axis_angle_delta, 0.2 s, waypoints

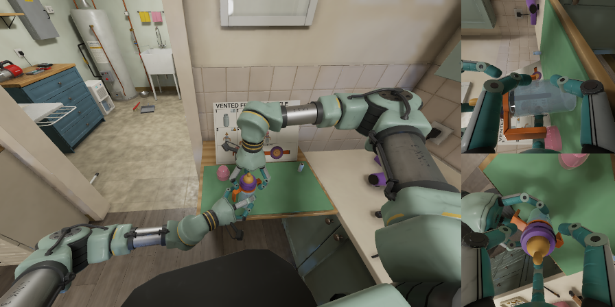R 441 -170 147, -2 1 -100, 28 -96 -2, 76, tips 0 -47 146, 40 23 146, -40 23 147. L 420 -173 72, 36 -93 -13, -51 -8 -86, 58, tips 0 31 144, 22 -8 144, -49 -27 146. Base. Camera 108 -22 592, 73 -19 -66, -25 -97 0

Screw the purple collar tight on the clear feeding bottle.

right position: 0.0 0.0 -0.1; rotation: 0.02 -0.04 1.00 13.8; gripper: 7.6; thumb: 0.0 0.0 0.0; index: 0.0 0.1 0.0; middle: 0.0 0.0 0.0
left position: 0.0 0.0 0.0; rotation: -0.98 -0.01 -0.18 0.1; gripper: 4.3; thumb: 0.0 -0.4 -0.1; index: -1.1 -0.2 -0.3; middle: 1.9 1.1 -0.2
base: 0.0 0.0 0.0
